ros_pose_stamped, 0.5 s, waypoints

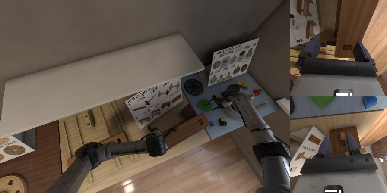R 439 -477 162, -13 36 -93, -93 -37 -2, 45. L 257 -90 220, 18 -23 -96, -93 -36 -9, 94. Base. Head -5 66. Camera 219 -5 889, 41 -4 -91, -9 -100 0
right_pose: {position: {x: 0.4391, y: -0.4773, z: 0.1615}, orientation: {x: -0.814, y: 0.548, z: 0.155, w: 0.115}}
right_gripper: {position: 0.0449}
left_pose: {position: {x: 0.2572, y: -0.0898, z: 0.2199}, orientation: {x: 0.814, y: -0.562, z: 0.143, w: 0.042}}
left_gripper: {position: 0.0937}
base: {forward: 0.0000, left: 0.0000, turn_left: 0.000}
head: {pan: -0.086, tilt: 1.151}

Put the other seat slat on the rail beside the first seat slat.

right_pose: {position: {x: 0.4391, y: -0.4769, z: 0.1615}, orientation: {x: -0.814, y: 0.548, z: 0.155, w: 0.115}}
left_pose: {position: {x: 0.2412, y: 0.0970, z: 0.1749}, orientation: {x: 0.824, y: -0.562, z: 0.067, w: 0.013}}
base: {forward: -0.0001, left: 0.0002, turn_left: 0.000}
